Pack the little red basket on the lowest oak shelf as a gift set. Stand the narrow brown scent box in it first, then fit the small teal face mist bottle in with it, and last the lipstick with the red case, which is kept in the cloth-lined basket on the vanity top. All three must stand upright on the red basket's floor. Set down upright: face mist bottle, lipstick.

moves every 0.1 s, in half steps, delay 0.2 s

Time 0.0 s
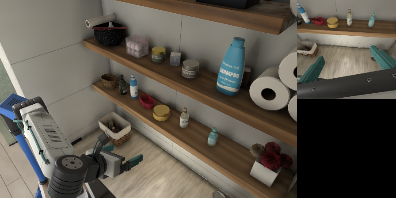C536 R477639367550549572586485451110

hold
R505496502502502499500
R514492510504506500500
R530482519508512499500
R547472529512516498500
R563462538517522494500
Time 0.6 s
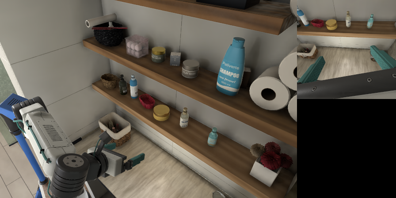C536 R479638369552548571584486448110

R577454546520526490487
R583448552519528489500
R585448551520528484487
R581448551518528480500
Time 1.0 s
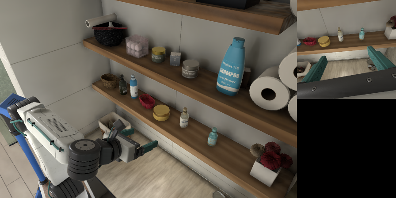C536 R494629378566536566574490433097

R578448548518526479487
R573448547517526477500
R568452545517528477489
R560454542515528477500
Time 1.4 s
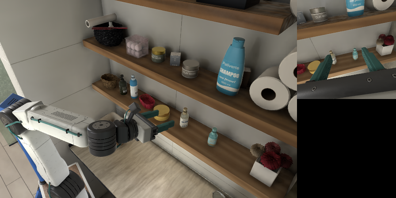C536 R512618389581517555557490419071

R555458539515526477490
R551460539515528477500
R548460538515530482493
R546460538513530489500
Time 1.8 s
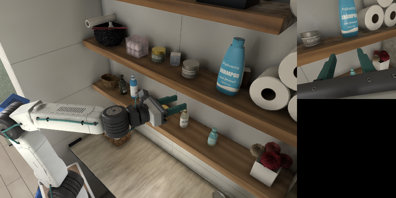C536 R525608398592497539538492408050

R544462539513530495497
R543460540514532497500
R541460540515532501500
R541458540512532504500
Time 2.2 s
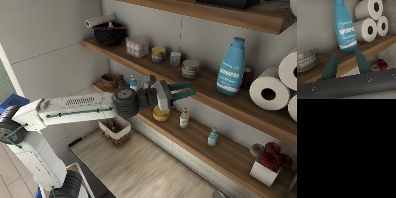C536 R536599406598487516516500401040

R540458538510532509500
R540464538509528518500
R537468537505524526500
R536476534504518528500
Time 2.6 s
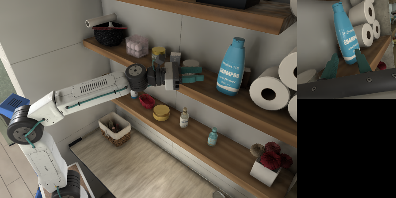C536 R545591415599493491491509401040

R536482534503514526500
R538486533500514523500
R542490531497516520500
R541496525495516515500
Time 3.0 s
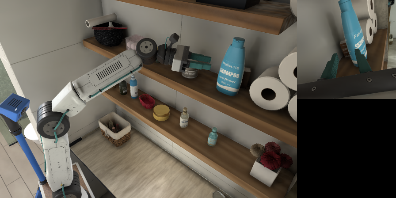C536 R553586423597514478476509403040

R541500519495514508500
R535502513495510504500
R528508507495508504500
R515504501
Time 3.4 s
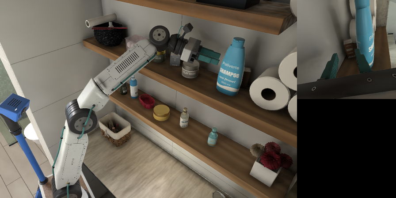C536 R562586429591523467465502406040

hold
hold
hold
R501500497500502500495
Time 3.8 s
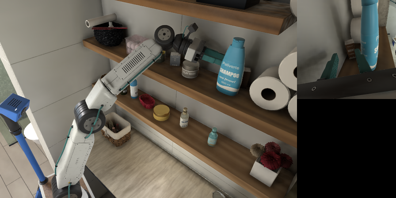C536 R565586429590524464463500407040

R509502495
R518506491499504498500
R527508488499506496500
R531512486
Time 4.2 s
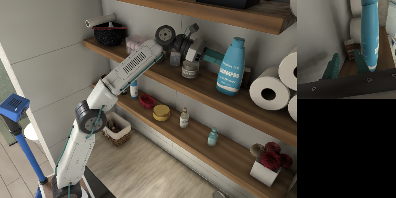C536 R566587428590523463462500408035

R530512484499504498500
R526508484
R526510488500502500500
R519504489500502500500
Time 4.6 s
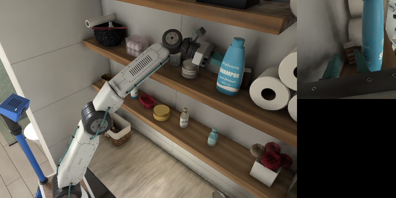C536 R573589425589522460459500409035

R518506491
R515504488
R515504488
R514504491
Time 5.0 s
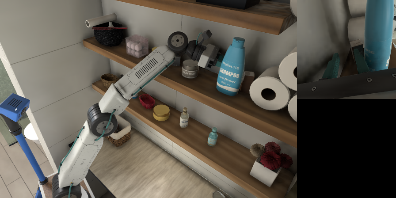C536 R577591422588522459458500409035

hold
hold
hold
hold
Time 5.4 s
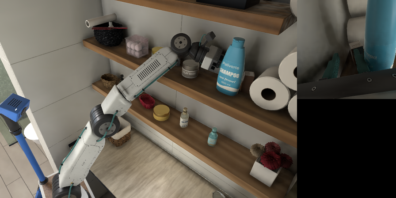C536 R579591421588522459458500409035

R491496505
R479490512
R464486518499502498500
R454484519499506498504
R445480518499510498500
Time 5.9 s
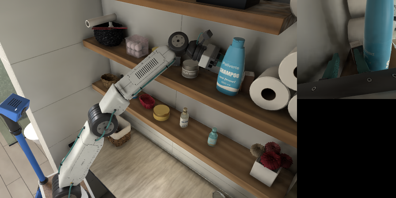C536 R577590423588521459458500409035

R443484513499516498513
R444488498499520496500
R451494482497522497510
R465498468497522499500
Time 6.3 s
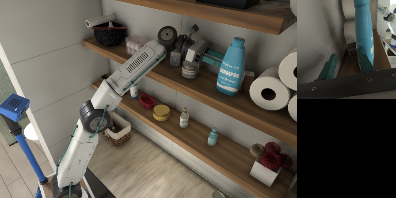C536 R565586426585519450449500414048

R482502464500520500500
R503506463500514500500
R523508464500510500500
R534508464500506500500
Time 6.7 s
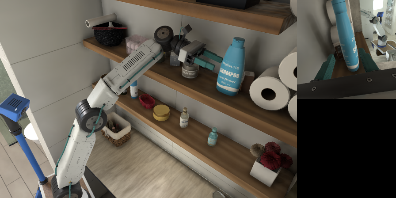C536 R558586419576518438437500423058

R538508469500504500500
R530504472
R526506479
R518502480
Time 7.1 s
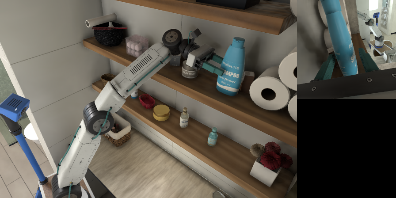C536 R565588412573518435433500425058

R519504487
R510502492
hold
hold
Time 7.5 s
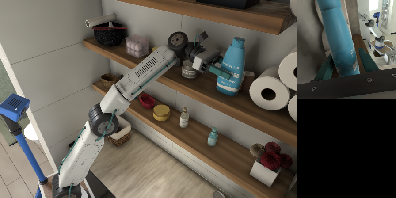C536 R570589408573518434433500425058

R500500500500500500497
hold
hold
hold
R500500500500500500497
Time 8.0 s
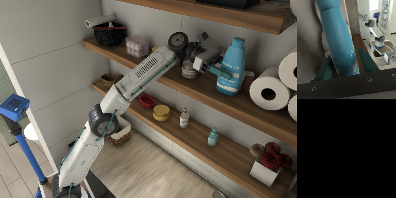C536 R570589408573518434433500425058

hold
R500500500500500500497
hold
R500500500500500500497
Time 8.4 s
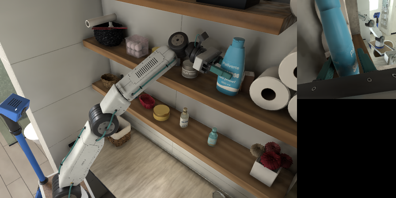C536 R570589408573518434433500425049

hold
R500500500500500500497
hold
R500500500500500500497
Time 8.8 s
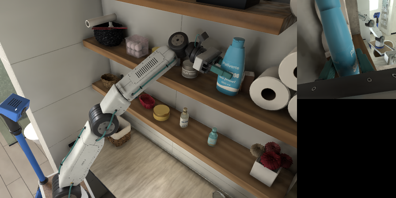C536 R570589408573518434433500425044

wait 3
R500494494
R501488487500496500500
R502490476500494500500
R500494470499492498500
R501498468499492498500
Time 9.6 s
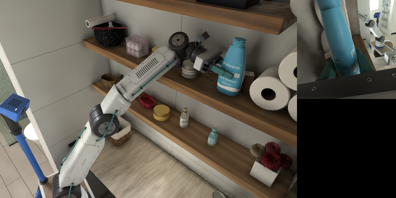C536 R570588407574518435434500425044

R500498470500492500500
R501504480
R498506488500496500500
hold
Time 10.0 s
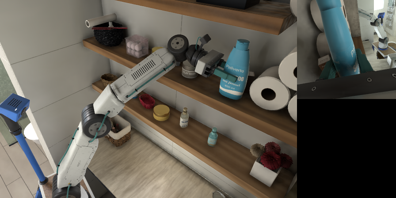C536 R571588400578518440439500421044

R499500498500500500512
hold
hold
hold
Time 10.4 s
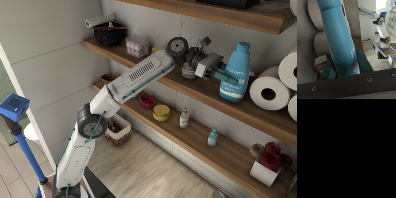C536 R570589399579518441440500420044

hold
hold
hold
hold
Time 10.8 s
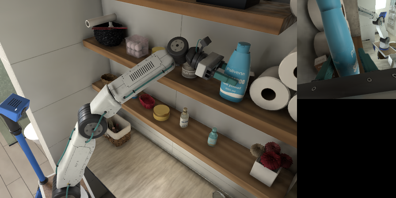C536 R570589399579518441440500420056

R490500508
R477498517
R462492529500496500500
R455490538500494500497
R452488548501492502500
R463492554503488503500
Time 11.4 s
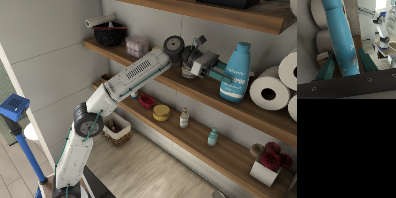C536 R566588402579518442441500419056

R484496559503484503500
R506500562501482502497
R526506548501484502500
R539508524500488500497
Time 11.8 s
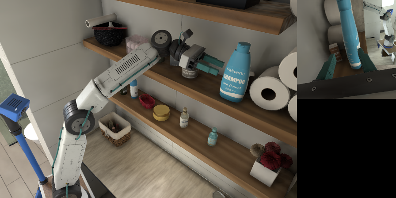C536 R558586414584519449448500415053

R549512499500492500500
R552512480500496500497
R553514472
R552514474499498498500
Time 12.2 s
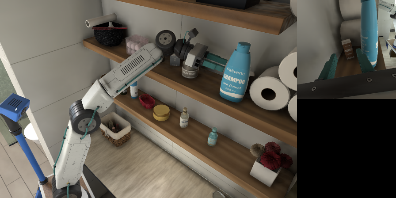C536 R566588420588520457456500410047

R541510478
R534510483
R525506486
R524506489
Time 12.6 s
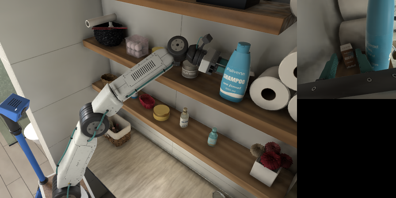C536 R577591415589520458457500410044

R518504491
R519508493
hold
R504502499
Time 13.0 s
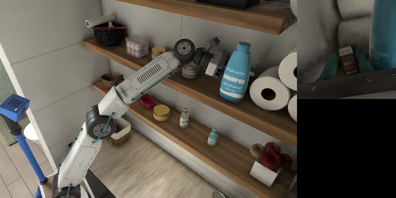C536 R583593412589520458457500410044

hold
R500500500500500500497
R500500500500500500496
hold
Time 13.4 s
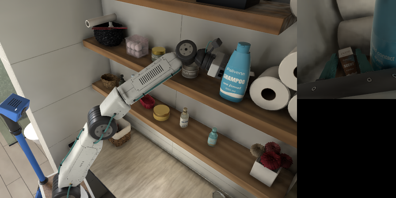C536 R584593411589519458457500410044

hold
hold
R500500500500500500497
hold
R498500501500500500497
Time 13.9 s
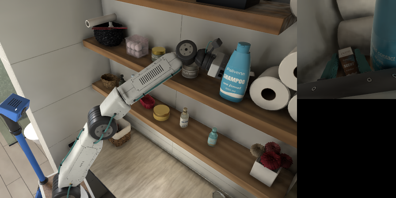C536 R584593411589519458457500410040

hold
R500498500500500500497
hold
R500500500500500500497
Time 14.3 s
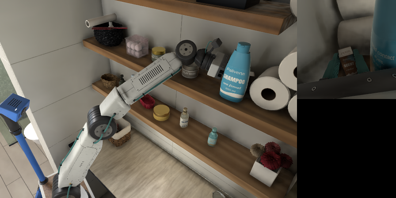C536 R584593411589519458457500410034

hold
hold
R500500500500500500496
R500500500500500500509
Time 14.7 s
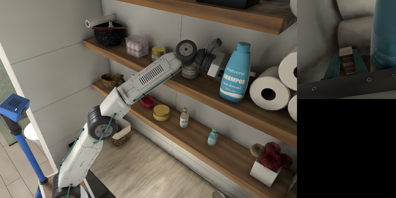C536 R584593411589520458457500410030

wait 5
R494494502
R489488504
R486484507
R485486510502498499500
R475484518502496499500
R460478525502494499500
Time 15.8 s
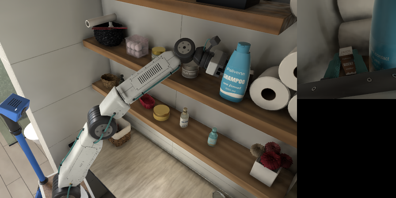C536 R582591412589520458457500410030

R440474529501492502500
R418474526501492502500
R403476519501494502500
R398484512501496502500
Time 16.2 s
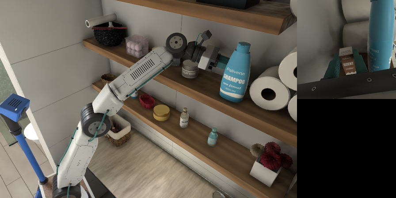C536 R574587417590520462461501408030

R395490505499496503500
R394494501499494503500
R397500498500492500500
R395504499498492501500
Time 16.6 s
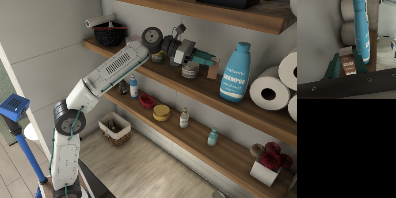C536 R551583421592520466465500406030

R396510500498492501500
R399518504498490501500
R404528506496488501500
R412538511496488501500
